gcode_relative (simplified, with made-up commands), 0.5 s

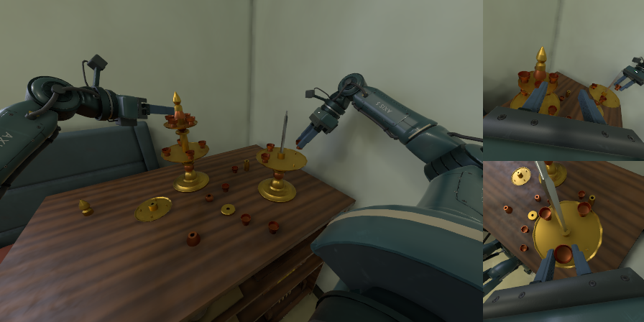R 378 -552 228, 41 36 -84, 64 -76 -1, 32. L 616 -181 348, 31 -92 -24, -95 -33 2, 60. Base. Head -39 29. Camera 100 -57 440, 68 -55 -48, -63 -78 0

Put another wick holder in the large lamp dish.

T1 G91 G1 X30.2 Y-32.7 Z-18.2 A-0.2 B0.1 C2.3 S0.0
